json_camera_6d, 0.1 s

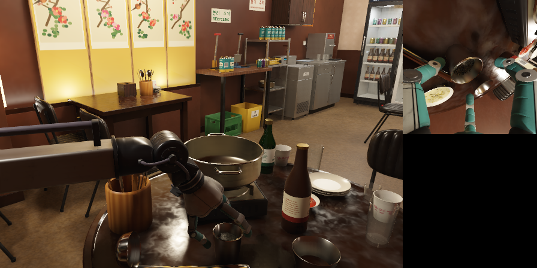R 59 218 712, 51 74 43, 79 -60 10, 100, tips 0 -58 147, 50 29 147, -50 29 147. Camera 513, 0 -95 -31
{"arm": {"position": [0.059, 0.218, 0.712], "rotation": [-0.330, -0.294, 0.897, 0.795, -0.599, 0.096], "gripper": 0.100, "thumb": [0.000, -0.058, 0.147], "index": [0.050, 0.029, 0.147], "middle": [-0.050, 0.029, 0.147]}}

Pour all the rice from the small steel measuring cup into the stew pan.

{"arm": {"position": [0.058, 0.243, 0.719], "rotation": [-0.330, -0.294, 0.897, 0.785, -0.613, 0.088], "gripper": 0.100, "thumb": [0.000, -0.058, 0.147], "index": [0.050, 0.029, 0.147], "middle": [-0.050, 0.029, 0.147]}}
